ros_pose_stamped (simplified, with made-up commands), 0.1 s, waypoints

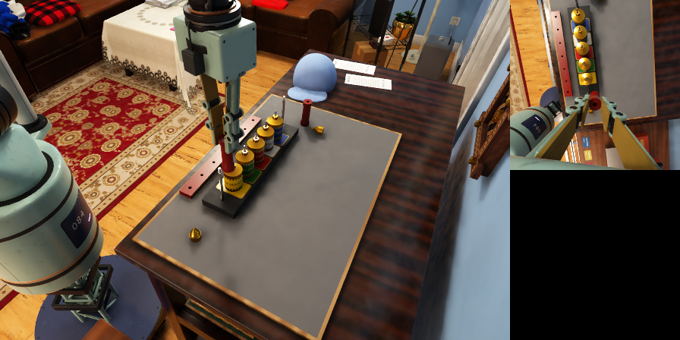R 562 -18 256, 2 -1 -100, 72 -70 2, 28. Camera 622 -562 707, 0 70 -71, 100 0 0
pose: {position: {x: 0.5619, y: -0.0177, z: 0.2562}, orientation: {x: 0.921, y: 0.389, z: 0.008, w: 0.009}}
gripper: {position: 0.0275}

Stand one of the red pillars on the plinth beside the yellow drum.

pose: {position: {x: 0.5419, y: -0.0058, z: 0.2522}, orientation: {x: 0.923, y: 0.385, z: -0.001, w: 0.000}}
gripper: {position: 0.0222}
